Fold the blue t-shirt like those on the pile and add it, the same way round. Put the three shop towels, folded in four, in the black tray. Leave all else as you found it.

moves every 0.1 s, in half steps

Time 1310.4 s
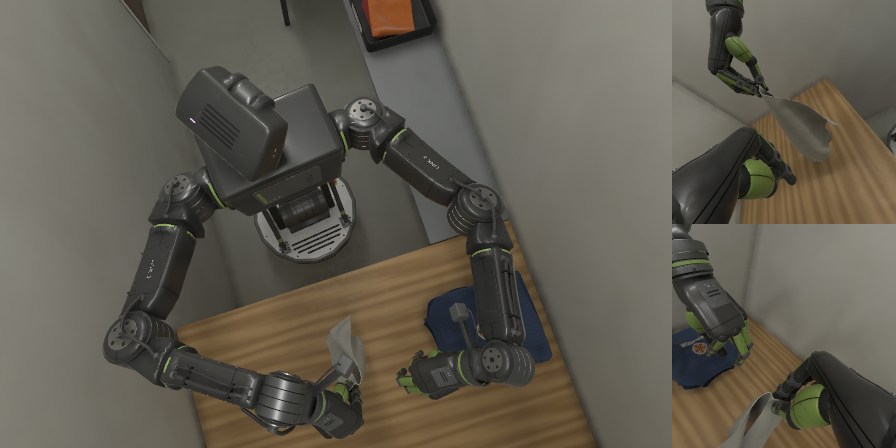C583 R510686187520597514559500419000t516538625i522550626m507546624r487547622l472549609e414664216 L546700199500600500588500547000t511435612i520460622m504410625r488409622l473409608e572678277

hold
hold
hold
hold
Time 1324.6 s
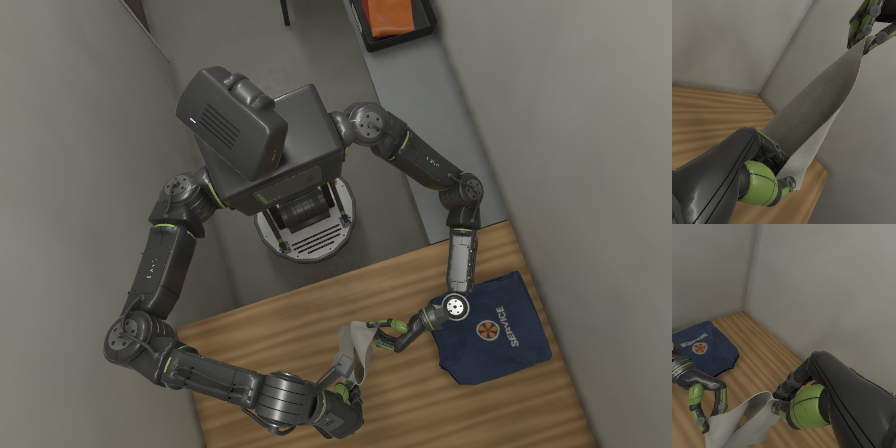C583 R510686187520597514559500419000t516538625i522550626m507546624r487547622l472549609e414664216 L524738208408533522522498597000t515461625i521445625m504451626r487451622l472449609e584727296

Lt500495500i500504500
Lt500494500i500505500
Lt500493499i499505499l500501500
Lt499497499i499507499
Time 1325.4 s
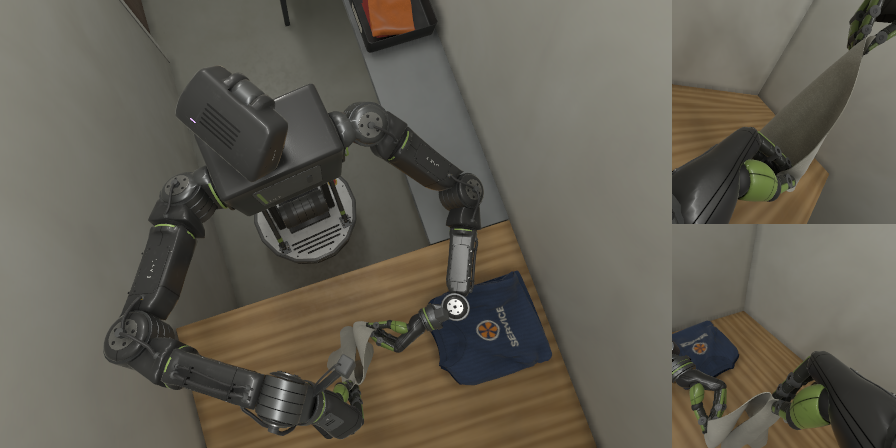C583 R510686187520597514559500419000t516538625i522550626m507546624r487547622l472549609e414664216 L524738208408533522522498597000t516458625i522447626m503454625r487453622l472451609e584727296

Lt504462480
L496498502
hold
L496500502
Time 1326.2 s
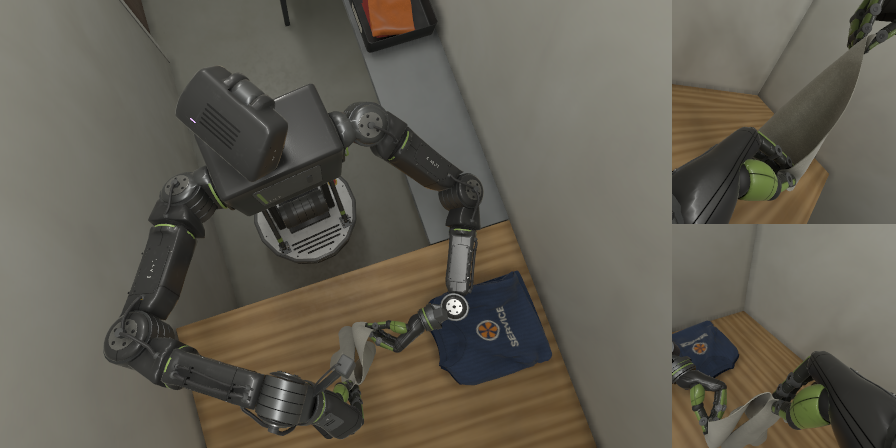C583 R510686187520597514559500419000t516538625i522550626m507546624r487547622l472549609e414664216 L524738208408533522522498597000t517458625i524447626m506453626r487453622l472451609e584728296

hold
hold
hold
hold
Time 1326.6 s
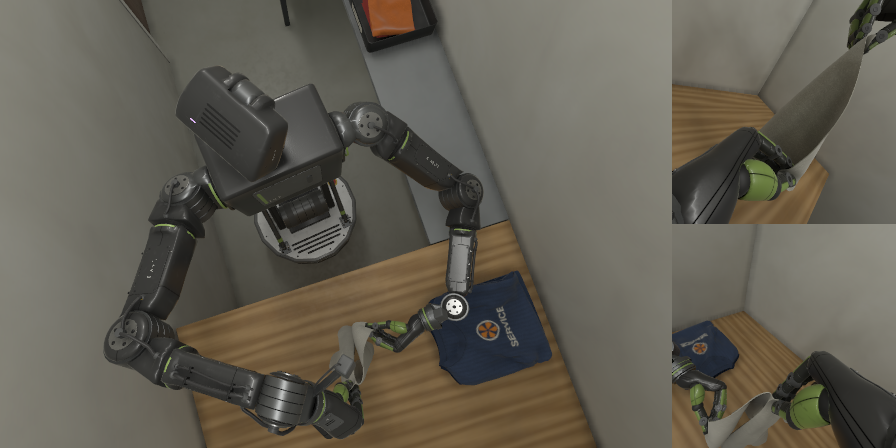C583 R510686187520597514559500419000t516538625i522550626m507546624r487547622l472549609e414664216 L524738208408533522522498597000t517458625i524447626m506453626r487453622l472451609e584728296

hold
hold
hold
hold
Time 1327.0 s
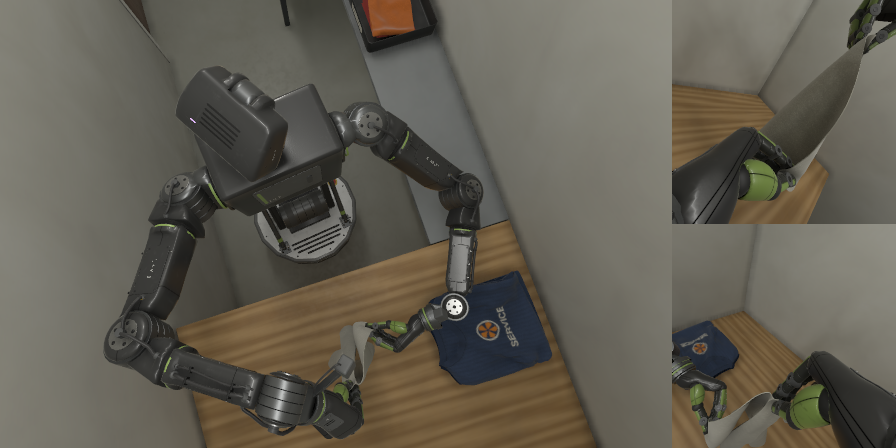C583 R510686187520597514559500419000t516538625i522550626m507546624r487547622l472549609e414664216 L524738208408533522522498597000t517458625i524447626m506453626r487453622l472451609e584728296

hold
hold
hold
hold
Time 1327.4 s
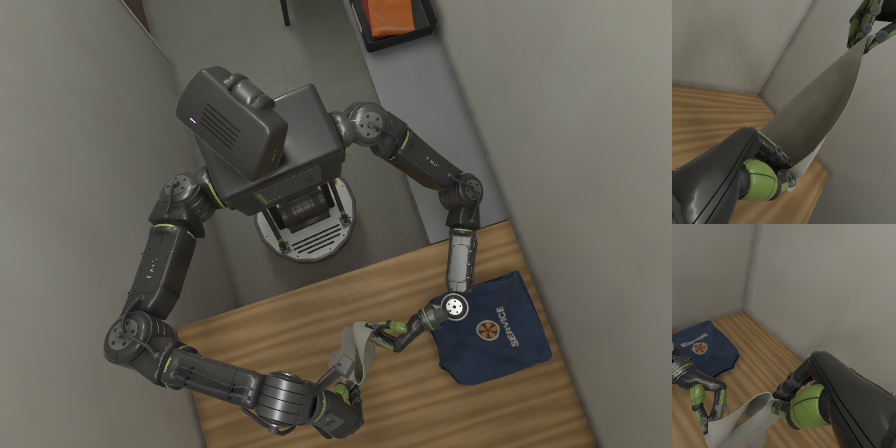C583 R510686187520597514559500419000t516538625i522550626m507546624r487547622l472549609e414664216 L524738208408533522522498597000t517458625i524447626m506453626r487453622l472451609e584728296

hold
hold
hold
hold
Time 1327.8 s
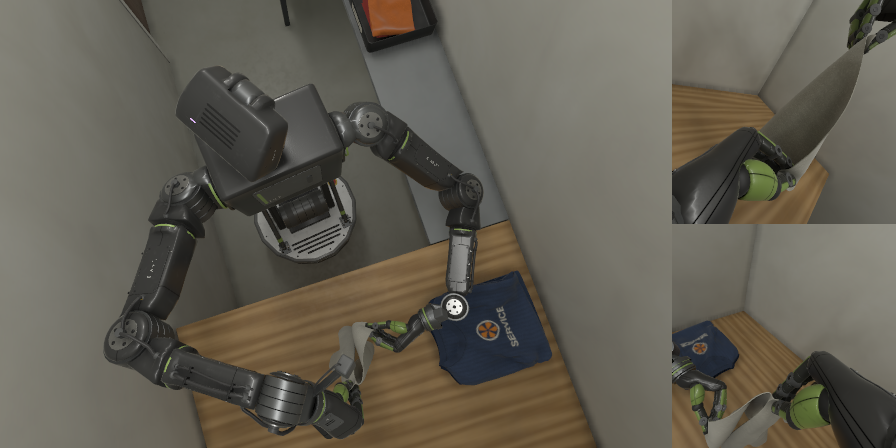C583 R510686187520597514559500419000t516538625i522550626m507546624r487547622l472549609e414664216 L524738208408533522522498597000t517458625i524447626m506453626r487453622l472451609e584728296

hold
hold
hold
hold
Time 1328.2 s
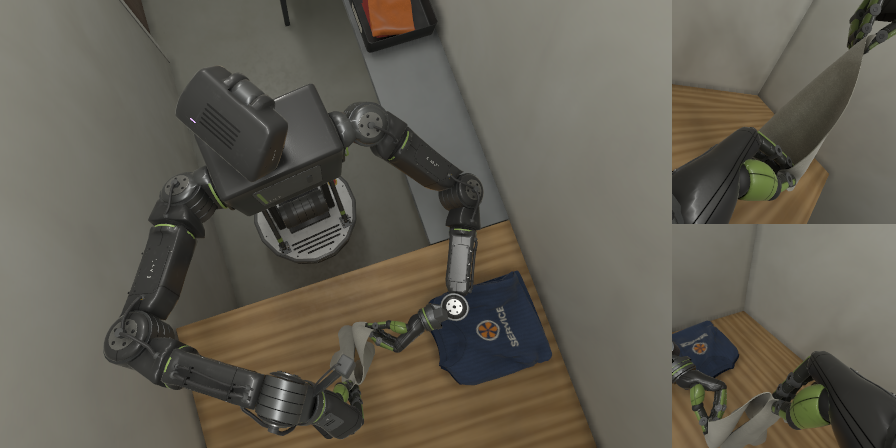C583 R510686187520597514559500419000t516538625i522550626m507546624r487547622l472549609e414664216 L524738208408533522522498597000t517458625i524447626m506453626r487453622l472451609e584728296

hold
hold
hold
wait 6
R496500500 L504494502498498496500
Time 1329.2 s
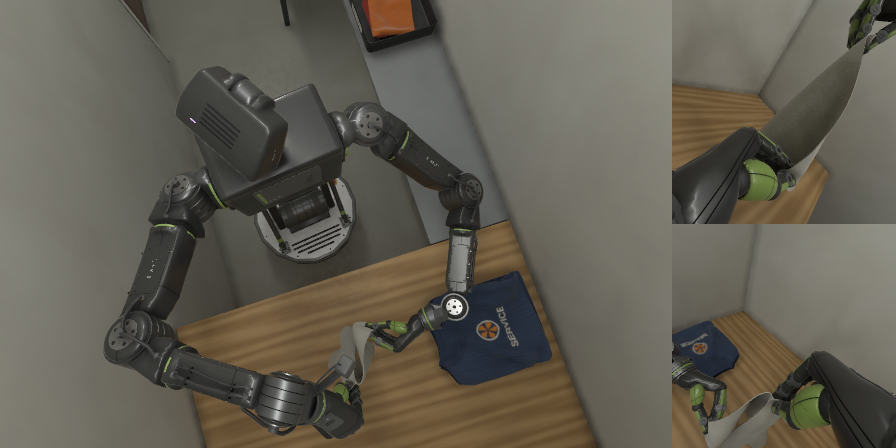C583 R510686187520597514559500419000t516538625i522550626m507546624r487547622l472549609e414664216 L524738208408533522522498597000t517458625i524447626m506453626r487453622l472451609e584728296

R494502498498502500500 L508488500498496492500e508482502
R490504496496502500500 L514484498498494488500e512474504
R488506496496502498500 L518480498496492486500e514472508
R486508494496502498500 L520478498494492482500
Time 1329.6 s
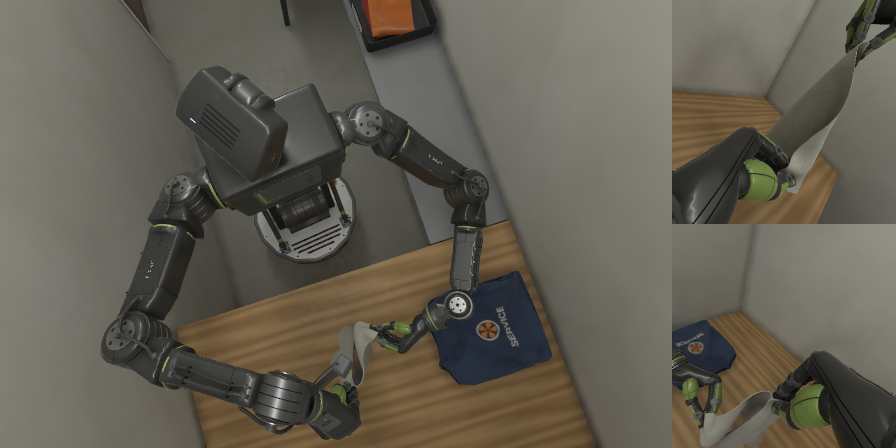C583 R509688186520597512558498418000t516538625i522550626m507546624r487547622l472549609e412665216 L527736207410540517518499598000t517458625i524447626m506453626r487453622l472451609e586723298

R486508492496502500500 L520476496494492480500
R486510492496502500500 L520476494494490480500
R486510492496502498500 L520476494496490480500
R484510492494504498500 L520476494496490480500
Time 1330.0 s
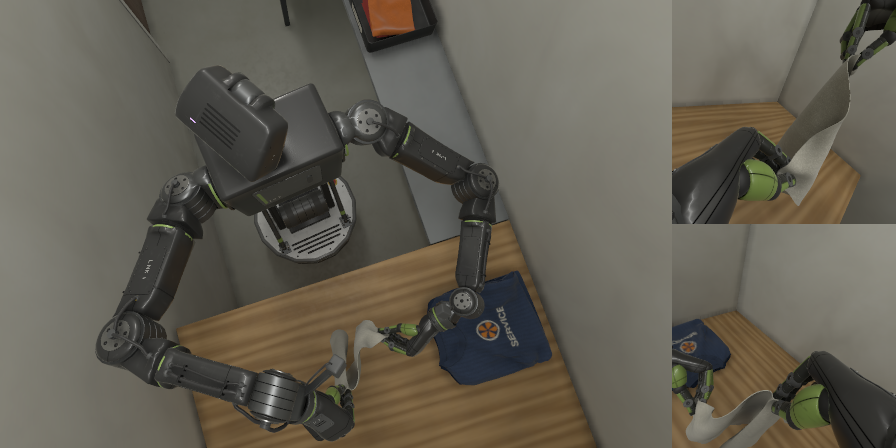C583 R506690184521597509557496418000t516538625i522550626m507546624r487547622l472549609e409666216 L531732206415552510512501599000t517458625i524447626m506453626r487453622l472451609e589716299

R484510492 L518476494494490480500
R484510492496502500500m498492496 L516478494494492480500
R484512492494502500500 L514478492494492480500
R486512490494504500500 L512478492496490478500
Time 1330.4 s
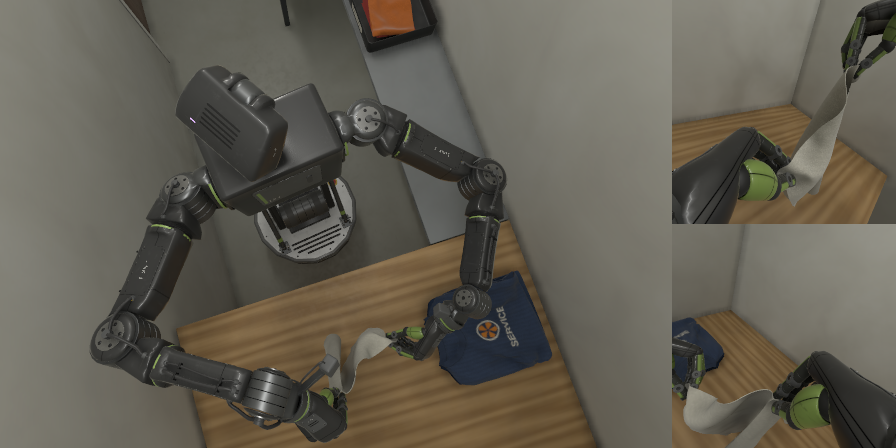C583 R503693181522598505555492417000t516538625i522550626m505546624r487547622l472549609e405668216 L536728203425566501505504600000t517458625i524447626m506453626r487453622l472451609e591710300

R486512490494504500500 L512478492496490478500
R484512490 L512478492494492478500
R484512492496502500500 L512478492494492480500
R486512490494504500500 L512480490496492480500
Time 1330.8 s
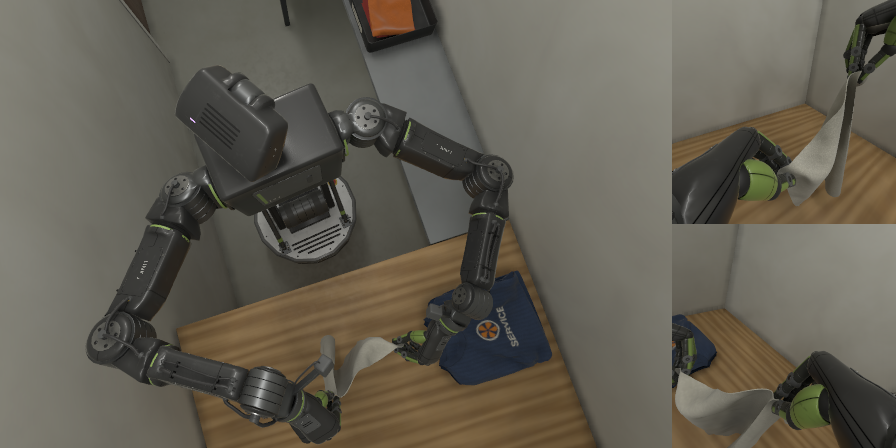C583 R500696179522598501553489416000t516538625i522550626m505545624r487547622l472549609e403669215 L540724201436577494499507600000t517458625i524447626m506453626r487453622l472451609e592704300

R486512490494504500500 L512480490496490478500
R486514492494502500500 L510480490496490478500
R484514492494502500500 L508480490496492480500
R484514490494504500500 L508480488494492480500
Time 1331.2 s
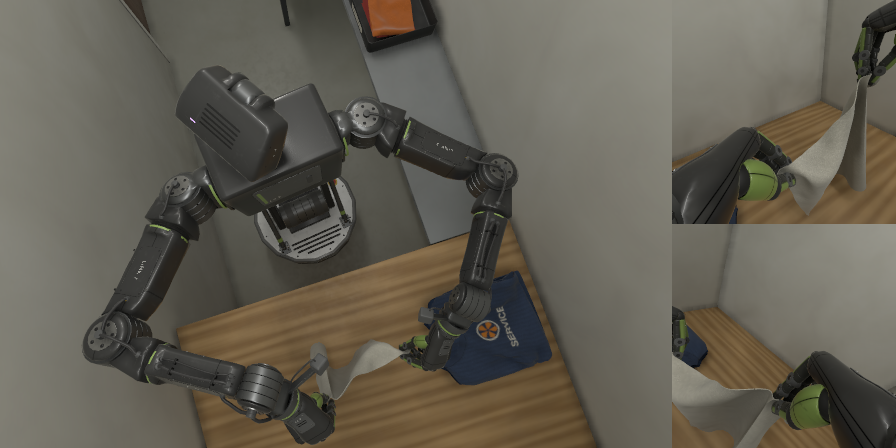C583 R497699176521598496551485415000t516538625i522550626m505545624r487547622l472549609e400671215 L543720198449585488494510599000t517458625i524447626m506453626r487453622l472451609e591698299

R486514490494504500500 L508480488494492478500
R486514490494504500500e490504502 L508480488496492478500e494470486
R486514490494504500500e490504502 L508482488496490480500e492470488
R488512490494504500500e492506500 L506482488496490480500
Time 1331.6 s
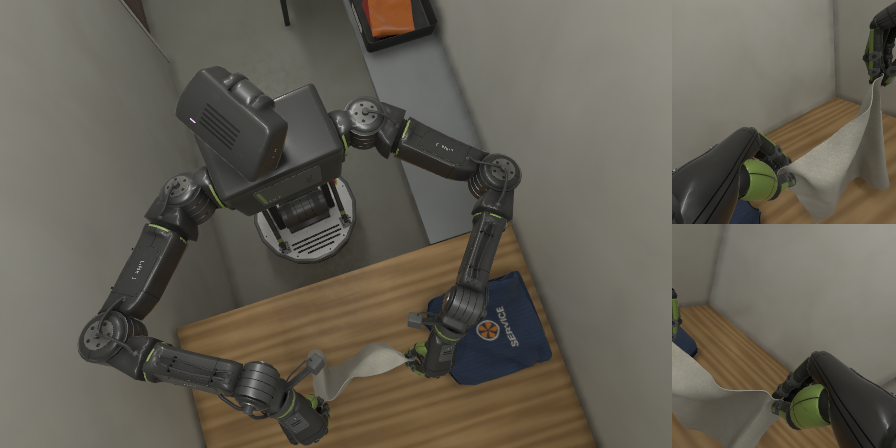C583 R494703173521597491549482415000t516538625i522550626m505545624r487547622l472549609e397672216 L545717194464591482489515598000t517458625i524447626m506453626r487453622l472451609e590692297

R488514492496504500500e492506500 L504482488496492478500
R488514492496504500500 L506484486496492478500
R488514490494504500500 L506486486496492478500
R488516490494506500500 L506484486496492478500
